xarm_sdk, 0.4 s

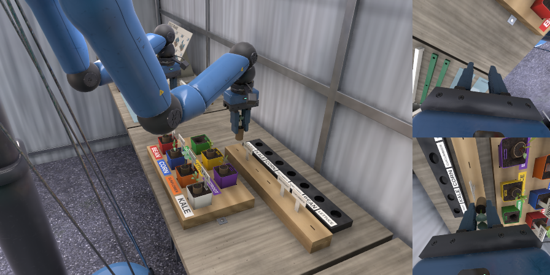R 513 -85 1001, 0 -1 -100, -98 18 0, 25. L 454 282 1001, 0 0 -100, -98 -17 0, 35. Base. Camera -31 -737 1457, 47 73 -50, 84 -55 -1
right.set_servo_cartesian([512.7, -84.9, 1000.9, -179.7, -0.3, -100.2])
right.set_gripper_position(222)
left.set_servo_cartesian([453.7, 281.7, 1001.3, 179.9, -0.1, -80.0])
left.set_gripper_position(320)
base.move(0.0, 0.0, 0.0)

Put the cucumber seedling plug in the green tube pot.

right.set_servo_cartesian([458.2, -3.1, 986.2, -179.9, 0.3, -99.8])
right.set_gripper_position(197)
left.set_servo_cartesian([453.6, 281.7, 1001.3, 179.9, -0.1, -80.0])
base.move(0.0, -0.1, 0.0)
